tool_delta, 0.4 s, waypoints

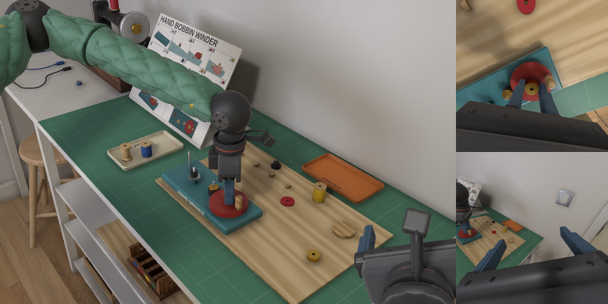R 249 416 457, 34 17 92, 87 -43 -25, 110. L 7 651 828, 0 100 0, -1 0 -100, 28. Camera 716, 0 54 84, 100 -1 0

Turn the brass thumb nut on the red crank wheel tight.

R500500500500500500500 L500499500500500598486
